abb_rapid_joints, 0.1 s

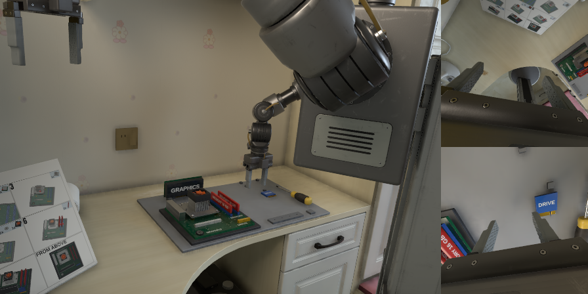R joints 64 66 -101 91 -56 -11 -34, 404 -509 832, -1 0 -100, -55 -84 0, 64. L joints 138 25 -133 84 -78 44 137, 556 310 1307, 0 0 -100, 0 -100 0, 110. Torso joints 851. Base. Camera 9 787 1351, 38 -88 -27, -91 -41 7
T_ROB_R: MoveAbsJ [64.4,65.7,-101.2,91.1,-55.7,-10.7,-33.5], vmax, fine, tool0;
T_ROB_R: g_MoveTo 64.0;
T_ROB_L: MoveAbsJ [138.2,25.2,-133.0,84.2,-77.7,44.0,137.1], vmax, fine, tool0;
T_ROB_L: g_MoveTo 110.0;
Set_torso [851.1];
Set_base [0.0,0.0,0.0];

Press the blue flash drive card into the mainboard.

T_ROB_R: MoveAbsJ [61.4,68.4,-101.8,83.8,-50.8,-6.2,-42.4], vmax, fine, tool0;
